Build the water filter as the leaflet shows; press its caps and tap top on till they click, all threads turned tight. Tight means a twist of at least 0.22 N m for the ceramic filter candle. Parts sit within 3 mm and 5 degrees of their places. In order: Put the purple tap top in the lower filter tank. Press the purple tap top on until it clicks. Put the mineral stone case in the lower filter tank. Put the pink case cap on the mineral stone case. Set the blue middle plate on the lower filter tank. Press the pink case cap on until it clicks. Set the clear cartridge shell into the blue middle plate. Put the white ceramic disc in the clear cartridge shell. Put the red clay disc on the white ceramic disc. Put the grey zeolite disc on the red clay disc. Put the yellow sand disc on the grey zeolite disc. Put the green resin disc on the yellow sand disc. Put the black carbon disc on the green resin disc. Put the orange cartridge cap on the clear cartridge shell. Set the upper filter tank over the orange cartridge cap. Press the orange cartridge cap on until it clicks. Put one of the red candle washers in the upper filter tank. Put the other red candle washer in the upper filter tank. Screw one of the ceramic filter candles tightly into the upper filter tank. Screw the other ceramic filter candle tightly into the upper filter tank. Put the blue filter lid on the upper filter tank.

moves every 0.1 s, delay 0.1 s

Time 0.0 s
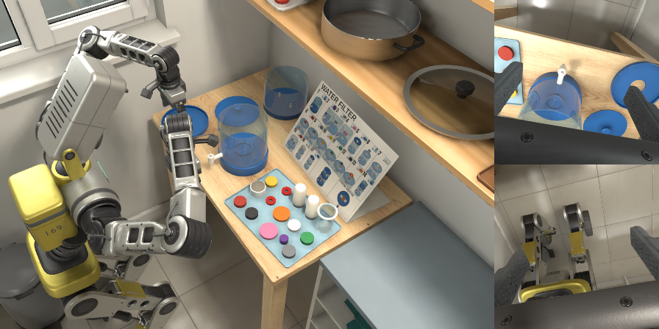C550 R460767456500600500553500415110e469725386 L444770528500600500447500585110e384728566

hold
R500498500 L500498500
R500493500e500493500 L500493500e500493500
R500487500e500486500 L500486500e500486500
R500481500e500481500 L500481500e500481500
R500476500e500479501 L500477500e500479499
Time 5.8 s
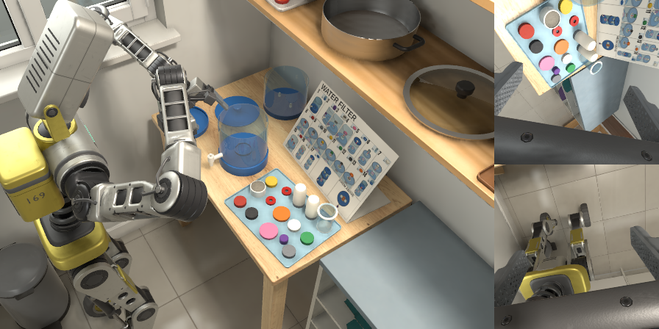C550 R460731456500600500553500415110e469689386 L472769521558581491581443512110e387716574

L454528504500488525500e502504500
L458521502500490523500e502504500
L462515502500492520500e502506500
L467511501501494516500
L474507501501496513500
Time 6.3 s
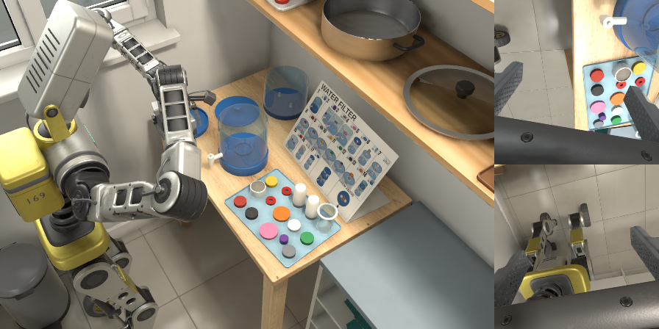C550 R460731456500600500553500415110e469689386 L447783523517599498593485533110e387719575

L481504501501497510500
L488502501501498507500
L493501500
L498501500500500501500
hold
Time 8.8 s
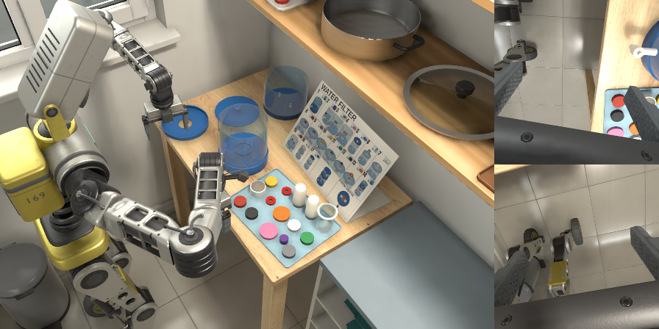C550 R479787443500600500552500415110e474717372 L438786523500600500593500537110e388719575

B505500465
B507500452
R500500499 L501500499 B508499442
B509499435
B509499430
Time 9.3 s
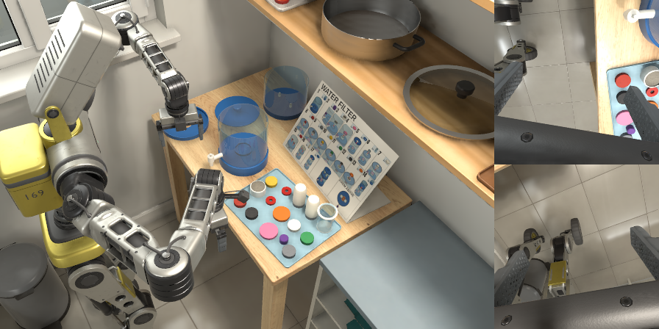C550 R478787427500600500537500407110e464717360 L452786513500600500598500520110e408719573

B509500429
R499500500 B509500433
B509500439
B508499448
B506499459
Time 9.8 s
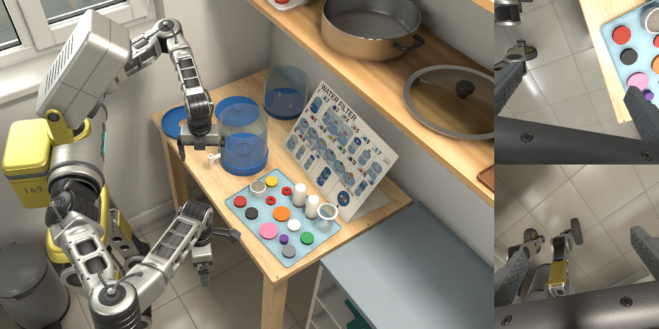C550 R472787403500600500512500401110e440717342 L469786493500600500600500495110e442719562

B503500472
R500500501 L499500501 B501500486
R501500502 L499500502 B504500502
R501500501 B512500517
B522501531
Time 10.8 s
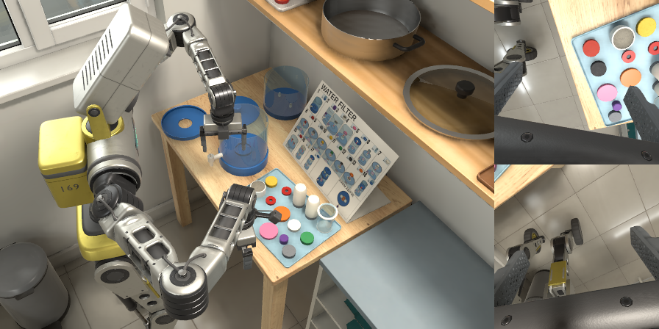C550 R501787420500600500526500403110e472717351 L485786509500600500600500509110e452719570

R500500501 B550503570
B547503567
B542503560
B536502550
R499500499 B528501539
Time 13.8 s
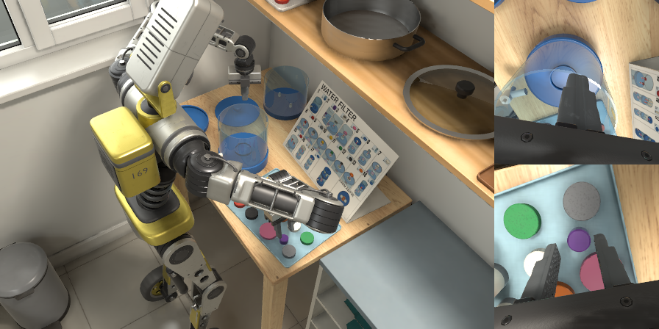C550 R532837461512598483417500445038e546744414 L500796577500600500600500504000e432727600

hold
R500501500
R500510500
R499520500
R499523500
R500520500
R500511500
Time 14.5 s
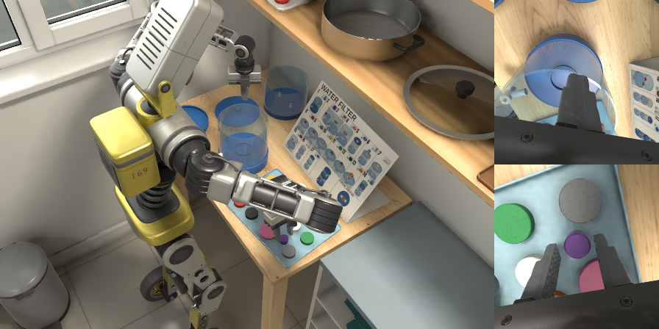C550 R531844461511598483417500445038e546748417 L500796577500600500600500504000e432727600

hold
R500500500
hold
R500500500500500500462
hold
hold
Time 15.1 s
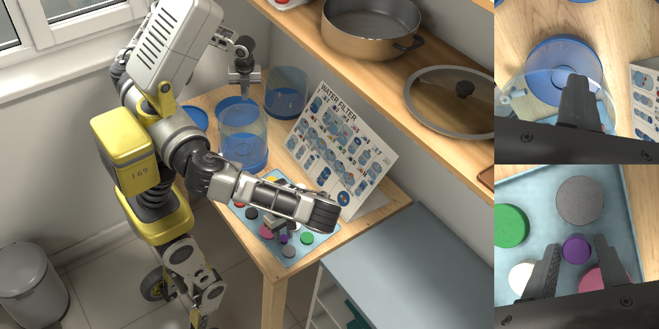C550 R531847461511598483417500445029e546749418 L500796577500600500600500504000e432727600

hold
R500498500
R499486502500498500500
R495474507500495500500
R486469519500489500500e506486515
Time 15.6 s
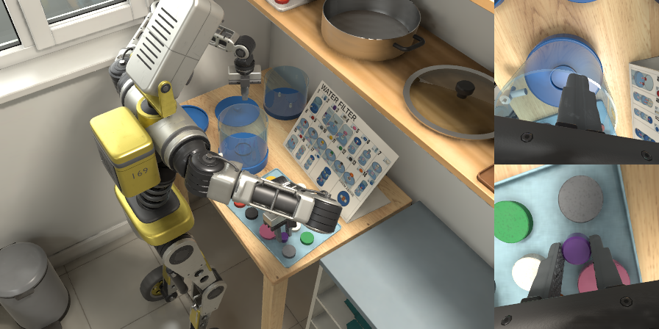C550 R531843462512598483418500443029e546748417 L500796577500600500600500504000e432727600

R477470530500484500500e508489530
R471475537499480500500e506498542
R468480540499478500500e504501548
R466484541500476500500e499501555
R465487542500474500500
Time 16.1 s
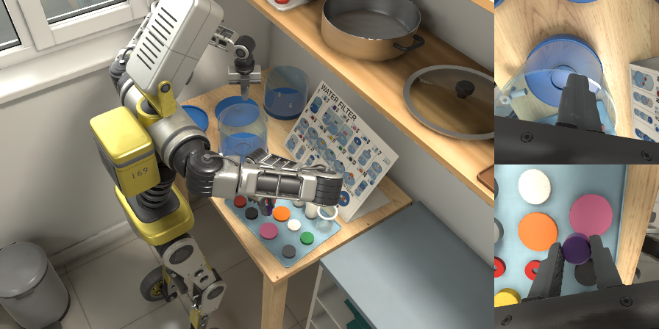C550 R517829480517598488443500418029e549744434 L500796577500600500600500504000e432727600

R464489541500474501500
R464490541501474501500
R464491542501473500500
R465492543500473500500
R466492544500474500500
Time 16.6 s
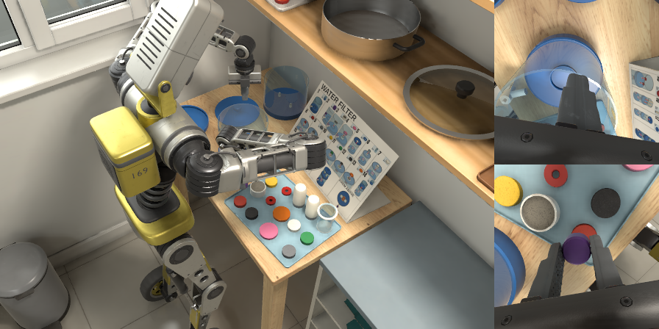C550 R497823504521598498491500400029e543745464 L500796577500600500600500504000e432726600

R466491545500475500500
R467491544500476501500
R469491544501478501500
R472492542501482500500
R476493537500486500500
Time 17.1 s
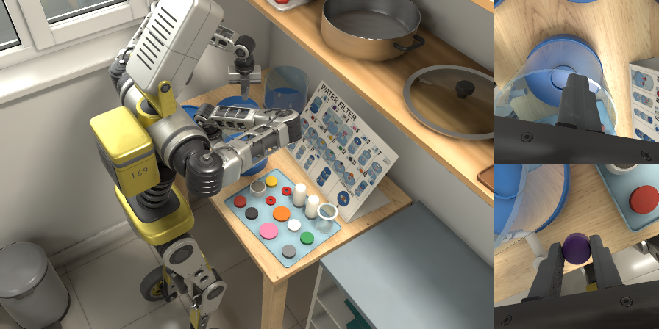C550 R479818528519598507536500407029e528743487 L500796577500600500600500504000e432726600

R482494527500490500500
R488496518501494500500
R495498509
R499500502
hold
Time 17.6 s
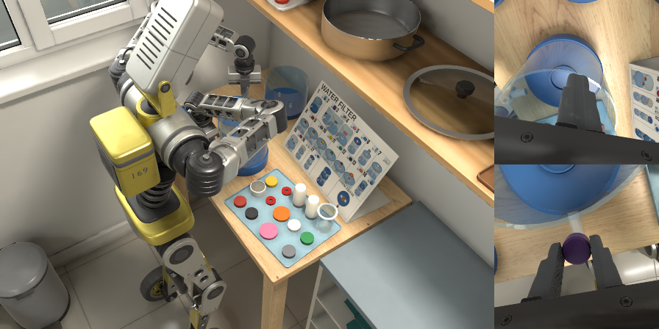C550 R471816539519598510548500412029e518742495 L500796577500600500600500504000e432726600

hold
R496506498 L501509499
R492513496 L501516499
R493513496 L501515500
R496510498 L500510500
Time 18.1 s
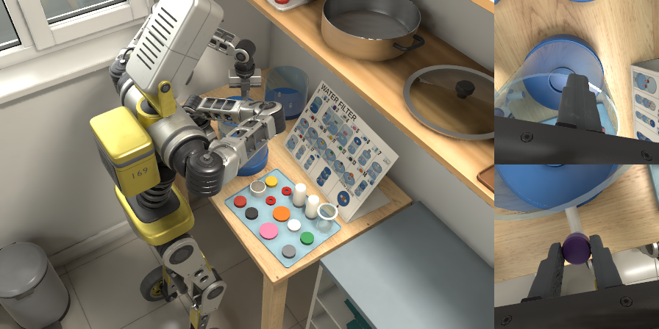C550 R469820538519598510547500412029e517743496 L500800577500600500600500504000e433728600

R499510499 L500508499
R500511500e500512497 L500507500
R500511501e500515496 L500510500
R501510501e500514496 L500512500
R501507500 L500513500
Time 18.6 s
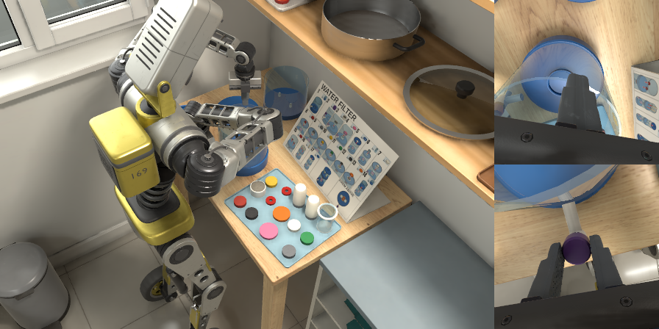C550 R469825538519598510547500412029e516749495 L500802577501600500600499504000e434729600

hold
R500501500
hold
R500500500499500501510
R500500500499500501509
hold
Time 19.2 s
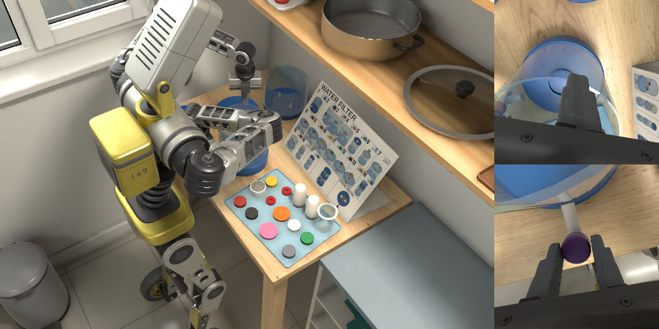C550 R469827538519598510547500412039e516751494 L500802577500600500600500504000e434729600

hold
R501499501
R501494501
R502490502
R505491503
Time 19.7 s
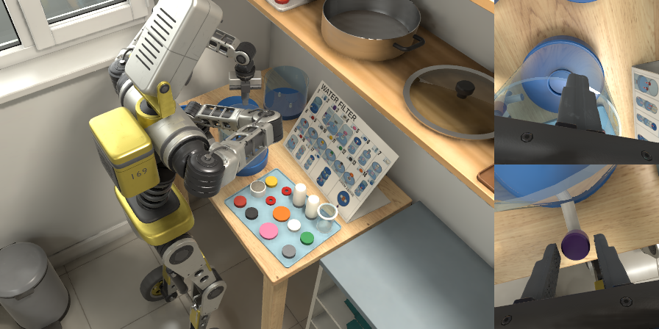C550 R469825538518598510547500412038e516750494 L500802577500600500600500504000e434729600

R508494504
R507497504500500500500
hold
hold
R501501501500500500475
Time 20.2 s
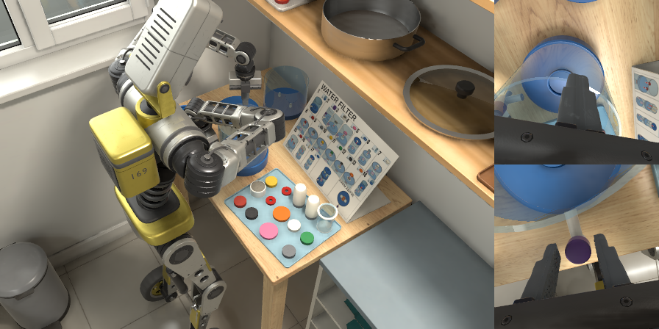C550 R471822539518598510547500412038e518748494 L500802577500600500600500504000e434729600

hold
hold
hold
hold
R501504501
R501508501
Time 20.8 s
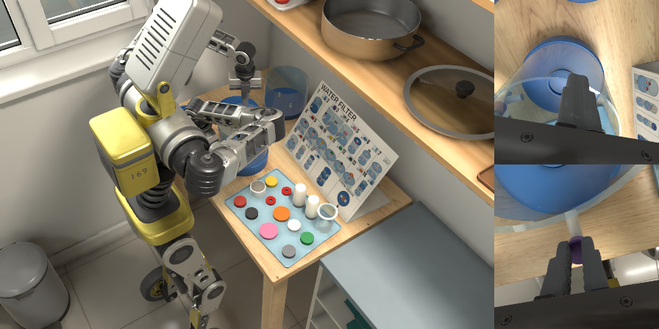C550 R471822539518598510547500412013e518748494 L500802577500600500600500504000e434729600

R501510501
R501512501
R502515501
R502519501
hold
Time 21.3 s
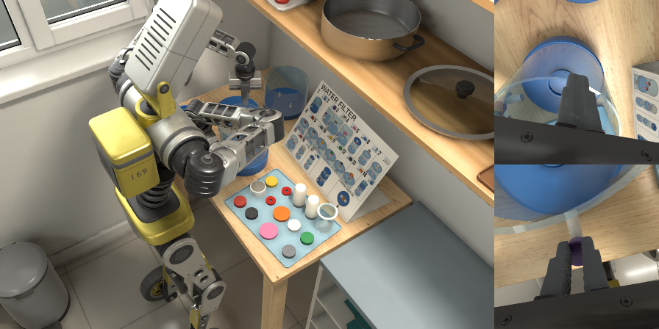C550 R471824539519598510548500412013e517749494 L500802577500600501600500504000e434729600

hold
R502507500
R502495499 L500511500
R505479490499503502500e503496499 L500499500e500495500
R510468480498507504540e523485486 L497487501500501500500
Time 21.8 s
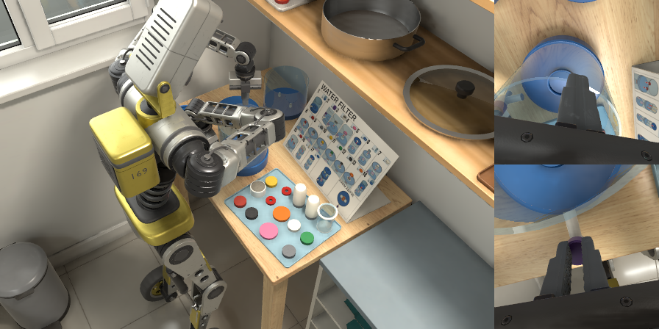C550 R471822538518598509547500412013e518749494 L500802577500600500600500504000e434730600

R518475468498511506540e532486476 L482478506500503500500
R524488462497513507540e535497466 L465480513500506500540
R528500463497515508500e535505458 L458498517500508499540
R532510466497516509500e532506454 L457516517500509500540
R535519473497516509500e527510452 L460529515500511501537
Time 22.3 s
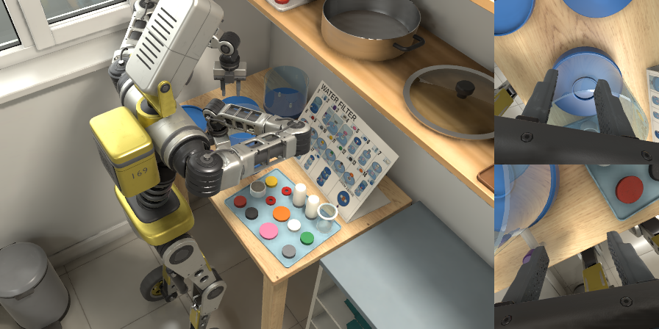C550 R483814520507600502525501403064e534745479 L485797583500600500600500494054e419726602

R536524481498516509500e520512454 L464537513500511500500
R536528489499515509500 L468542511500511500500
R536529494500514508500 L471544510500511500500
R533528498500512506500 L472544509500510500500
R527524501500509505500 L472543508500509500500
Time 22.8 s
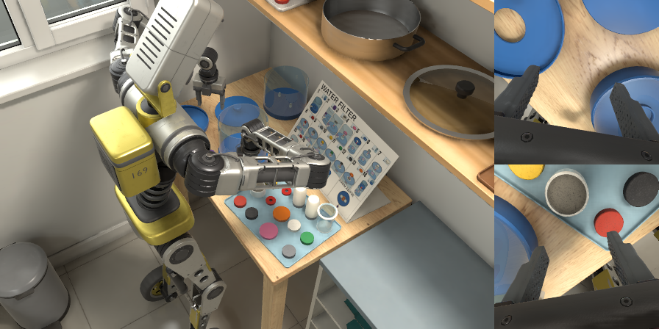C550 R503828512490600501496500400064e545752454 L466818590500600500596500473078e402733601

R519517502500505503500 L473540508500508500500
R512511502500503501500 L476534508500506500500
R506505501 L481524506500504500500
R502502501 L488515503500502500500
L494507501
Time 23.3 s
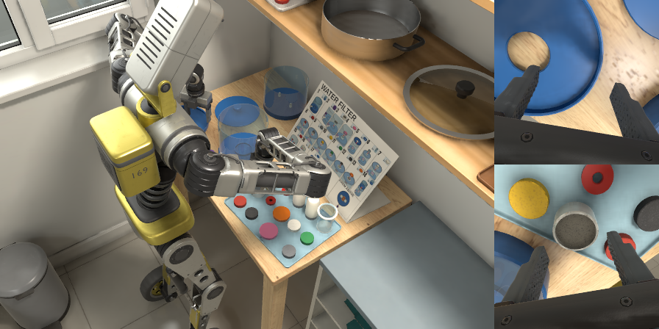C550 R511835513486599501488500401064e545755450 L453836594500600500592500461078e396738600

hold
L500500500
hold
R500502500
R499511499
R499520499
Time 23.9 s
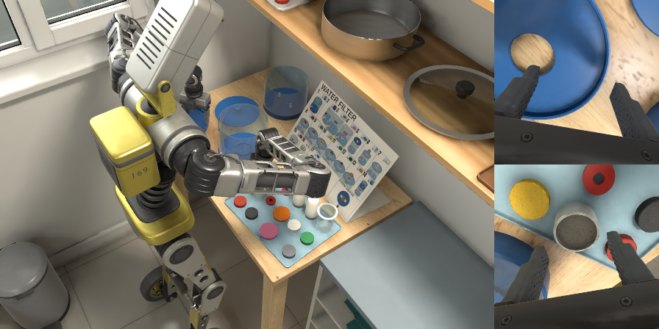C550 R511835513486599501489500401064e544755450 L452837594500600500592500461078e396738599

R499524500
R500522500
R500513499
hold
hold
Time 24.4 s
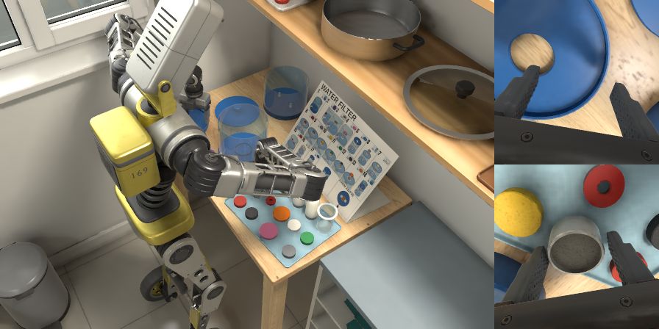C550 R510845513486599501489500401064e542761451 L453837594500600500592500461078e396738599

hold
R501500500500500500460
R501500500500500500460
R500500501500500500460
R500500500500500500490
R500493500500500500490
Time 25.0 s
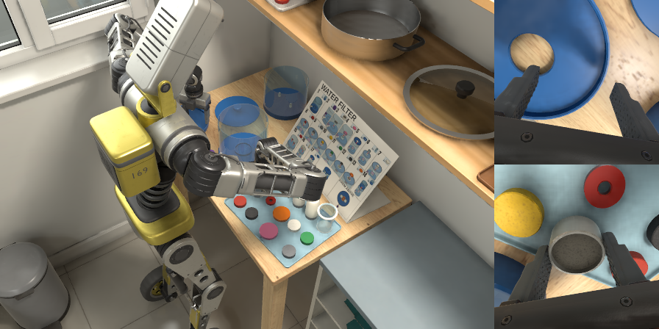C550 R511845513486599501489500401055e542761451 L453837594500600500592500461078e396738599

R500481500500500500490
R500467501
R499456501
R499450503
R499449505
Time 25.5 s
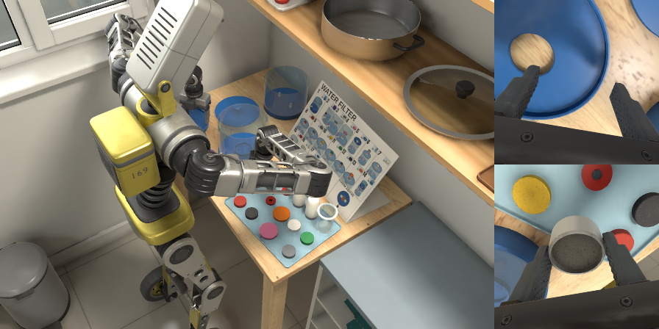C550 R510829513486599502489500401055e545754449 L453837594500600500592500461078e396738599

R498450507
R496450510
R495451515
R493454520
R491461527e494479527
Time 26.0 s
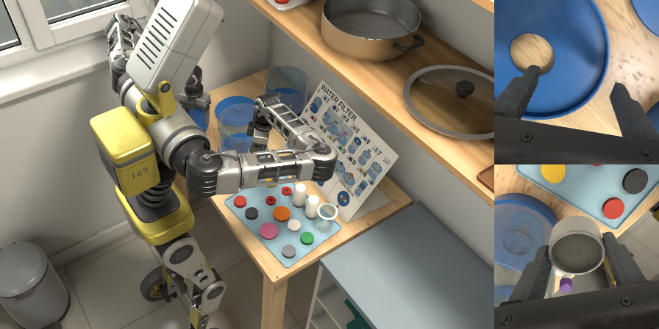C550 R509801519486599501489500401055e547741453 L453837594500600500592500461078e396738599

R489469536e489483535
R487483542e484492539
R485501544e480500540
R486518542
R489531538
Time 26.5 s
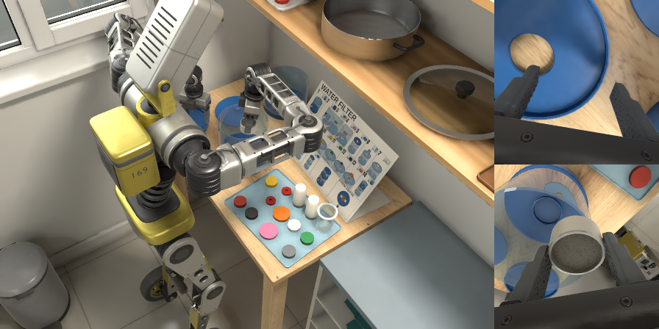C550 R502792540486599501489499401055e540734472 L453837594500600500592500461078e396738600

R492540530
R494546522
R496547515
R498544509
R499535505
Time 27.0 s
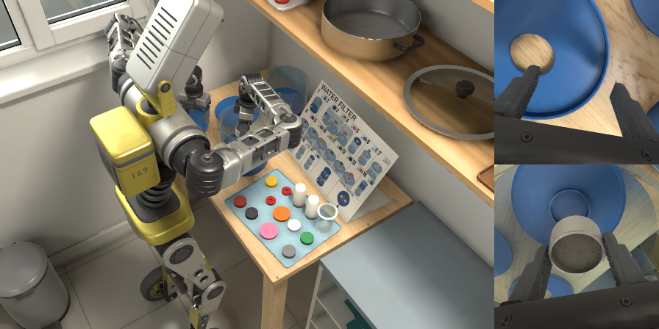C550 R498814554486599501489499401055e529745485 L453837594500600500592500461078e396738599

R500524503
R500514501
R500506500
hold
hold
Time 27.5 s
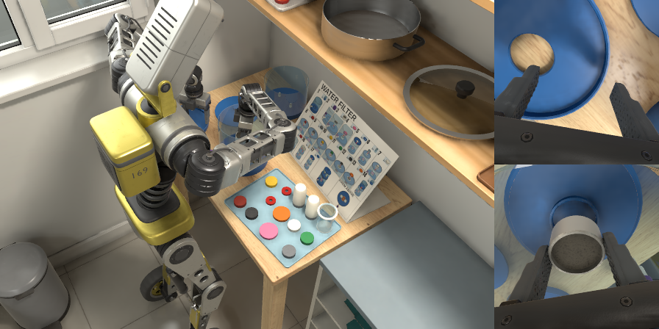C550 R498824555486599501489500401055e525752487 L453837594500600500592500461078e396738599

R500514500
R500526501
R500526501
R501520500
R500511500
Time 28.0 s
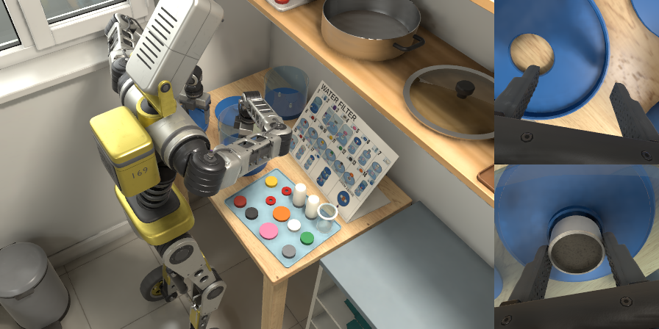C550 R498833555486599501489500401055e522756488 L453837594500600500592500461078e396738599

hold
hold
R500501500500500500510
R500501500500500500509
hold
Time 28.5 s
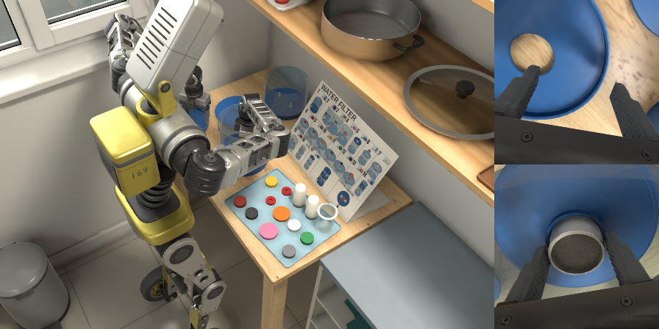C550 R498835555486599501489500401065e521758488 L453837594500600500592500461078e396738599

hold
R500497500
R500486500
R501473500
R501461499
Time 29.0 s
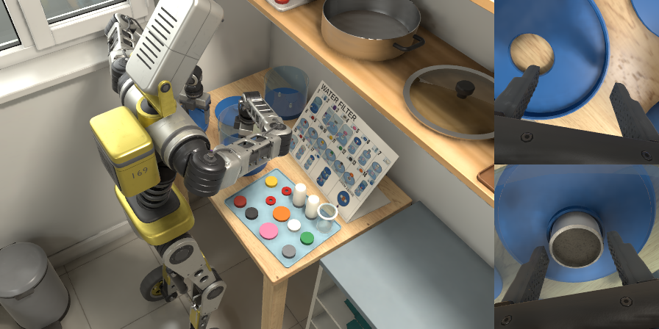C550 R498831555486599501489500401064e522756488 L453837594500600500592500461078e396738599

R502452498500500500507
R503449496500499500500
R504449492500497500500
R507453483500496500500
R510459474500496499500
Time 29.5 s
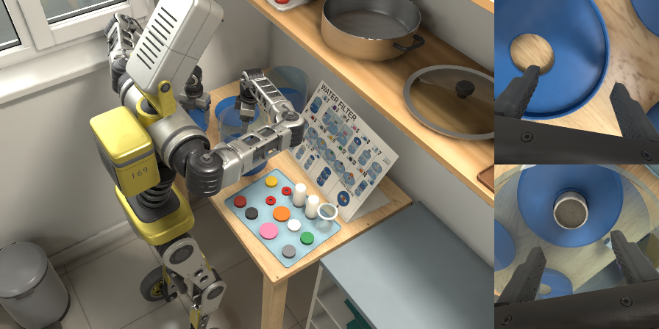C550 R499804552487599502492501400071e530743485 L453837594500600500592500461078e396738599

R512472463499495499500
R514485455499495500500
R514498452499495500500
R513509451500494499500
R512518451500494499500
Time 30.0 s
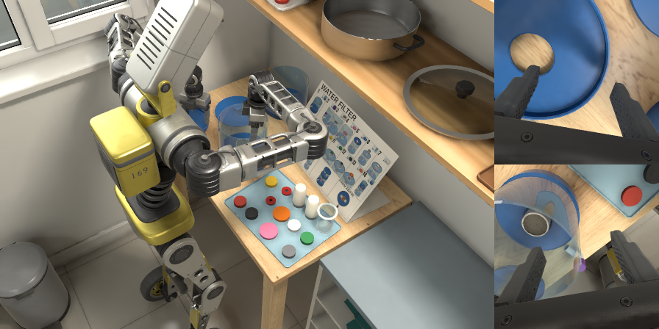C550 R506794529488599500501500400071e543735467 L453837594500600500592500461078e396738599

R512522452499494500500
R511525455499494500500
R510528457499494499500
R509530458499494499500
R509531459500495499500
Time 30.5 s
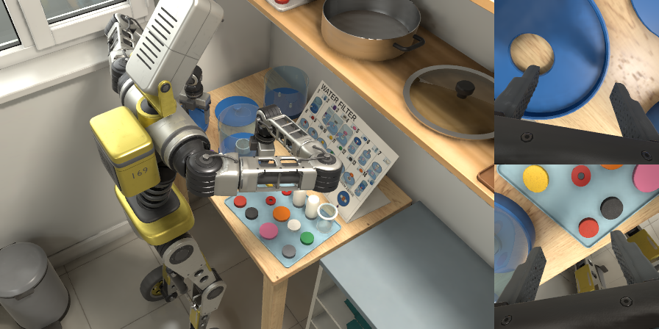C550 R512808504490599499513500401071e549740443 L453837594500600500592500461078e396738599

R509533460500495499500
R508534461500495500500
R508535462500496500500
R507535463500497499500
R506533468500498499500e493507476
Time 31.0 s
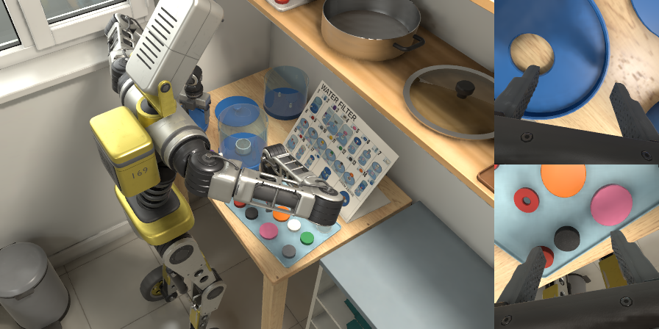C550 R517827482491600498521500402071e547746422 L453837594500600500592500461078e396738599

R505529473e494504482
R504521480500499500500
R503514487
R502507494
hold
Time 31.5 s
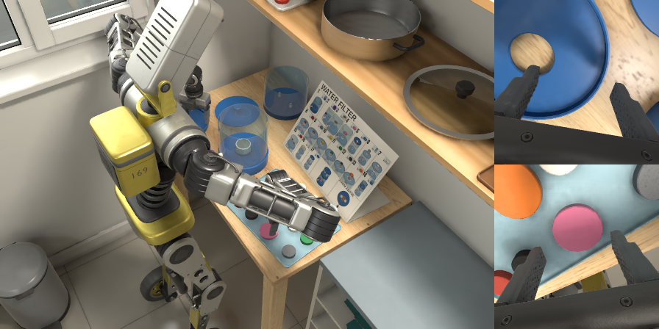C550 R519839470491600498524500403071e544749412 L453837594500600500592500461078e396738599

hold
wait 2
R500510500
R500521500
R500523500
R500519500
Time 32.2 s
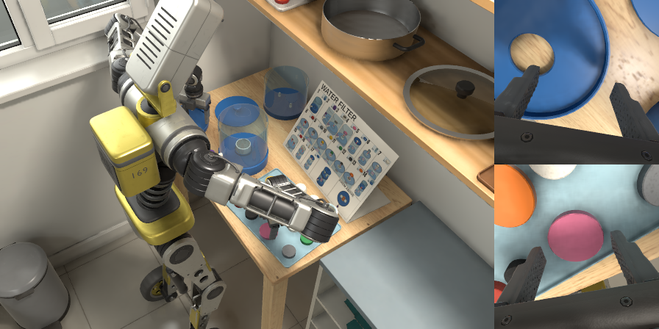C550 R519845470491600498523500403071e544751413 L453837594500600500592500461078e396738599

R500511500
hold
hold
R500500500
R500500500500500500460
R500500500500500500460
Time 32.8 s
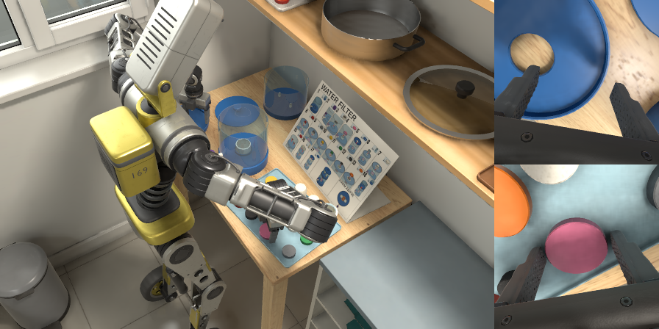C550 R519849470491600498523500403071e543754415 L453837594500600500592500461078e396738599

R500500500500500500460
R500500500500500500490
R500498500500500500490
R500486502500500500490
R499472506
R497462515
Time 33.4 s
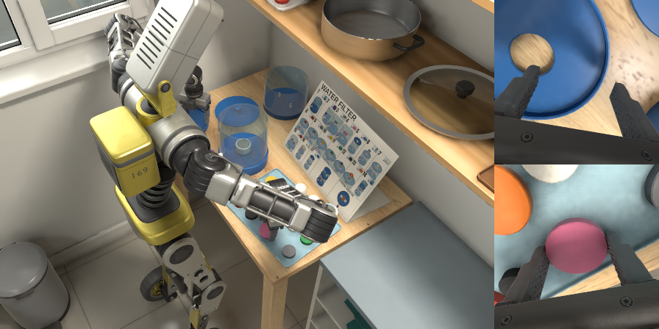C550 R519847471491600498524501403062e544753414 L453837594500600500592500461078e396738599

R495457524
R493456531499500500500
R491458534e510486531
R491461537e509485536
R491463539
